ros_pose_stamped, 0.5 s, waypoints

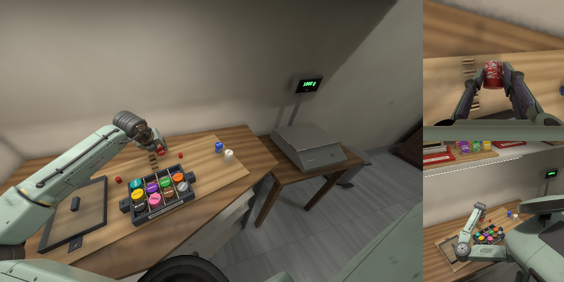R 775 -37 905, 46 -24 -85, -9 -97 22, 37. Base. Camera 232 -38 1351, 69 -34 -64, -44 -90 0
pose: {position: {x: 0.7748, y: -0.0366, z: 0.9049}, orientation: {x: 0.963, y: -0.018, z: 0.242, w: 0.120}}
gripper: {position: 0.0370}
base: {forward: 0.0000, left: 0.0000, turn_left: 0.000}

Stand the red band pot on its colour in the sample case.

pose: {position: {x: 0.7808, y: -0.0418, z: 0.9125}, orientation: {x: 0.974, y: 0.118, z: 0.123, w: 0.152}}
gripper: {position: 0.0274}
